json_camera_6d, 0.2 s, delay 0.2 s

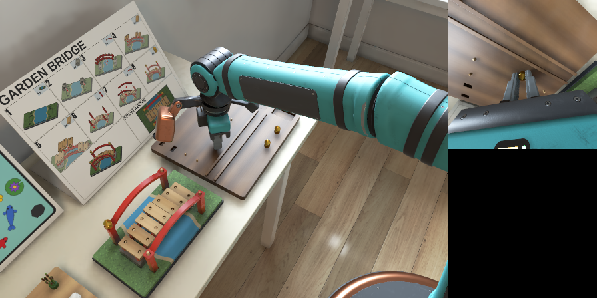R -18 -20 973, 0 62 78, 18 77 -61, 14. Camera 786, -1 -62 -79
{"arm": {"position": [-0.018, -0.020, 0.973], "rotation": [0.984, -0.140, 0.111, 0.178, 0.768, -0.615], "gripper": 0.014}}

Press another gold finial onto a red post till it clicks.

{"arm": {"position": [-0.019, -0.034, 0.951], "rotation": [0.983, -0.144, 0.112, 0.183, 0.770, -0.612], "gripper": 0.000}}
